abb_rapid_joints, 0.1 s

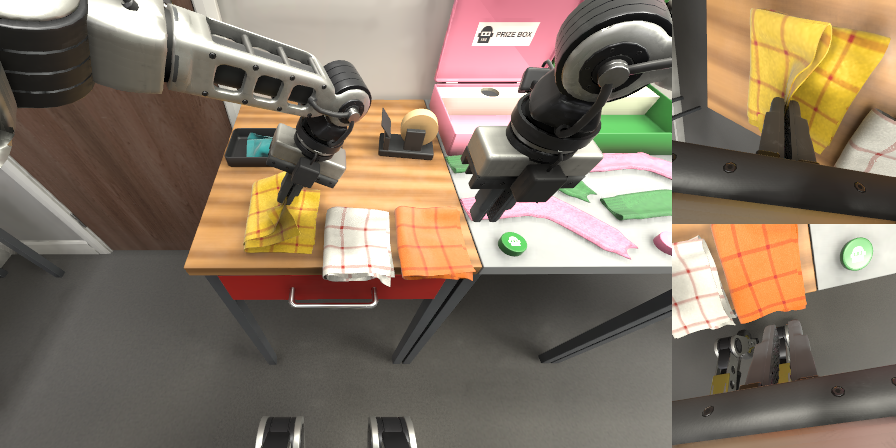R joints 122 52 -122 126 -83 72 67, 370 -198 953, 9 0 -100, 1 -100 0, 11. L joints 99 3 -121 74 -83 89 68, 475 88 870, 0 46 -89, 1 -89 -46, 3. Torso joints 385. Base. Head 0 52. Camera 115 0 1251, 62 0 -79, 0 -100 0
T_ROB_R: MoveAbsJ [122.1,51.9,-122.3,125.8,-82.6,72.2,67.5], vmax, fine, tool0;
T_ROB_R: g_MoveTo 11.0;
T_ROB_L: MoveAbsJ [99.1,3.1,-120.8,74.4,-82.7,89.0,67.6], vmax, fine, tool0;
T_ROB_L: g_MoveTo 2.7;
Set_torso [385.1];
Set_base [0.0,0.0,0.0];
Set_head [0.0,52.0];

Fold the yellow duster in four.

T_ROB_L: MoveAbsJ [96.3,-2.5,-122.3,68.3,-83.1,91.0,67.6], vmax, fine, tool0;
T_ROB_L: g_MoveTo 0.4;
